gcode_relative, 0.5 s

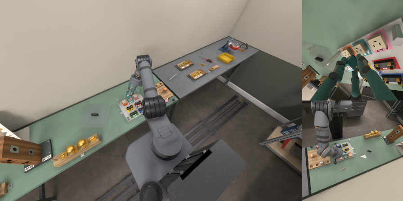R 622 -41 79, -6 56 -83, 15 -82 -56, 32. Base. Camera -1 129 879, 47 -32 -82, -56 -83 0

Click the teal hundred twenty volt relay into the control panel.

G91 G1 X2.4 Y-8.4 Z-14.1 A-0.4 B2.3 C-7.6 S0.0
